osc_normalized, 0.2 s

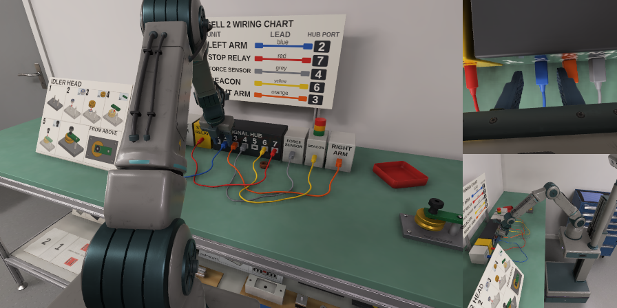R 710 141 55, 45 -1 -89, -5 -100 -1, 44. Base. Camera -127 -187 468, 84 30 -46, 32 -95 -2

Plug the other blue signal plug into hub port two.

[-0.056, 0.060, 0.114, -0.001, -0.017, 0.095, 0.18, 0.000, 0.000, -0.002]
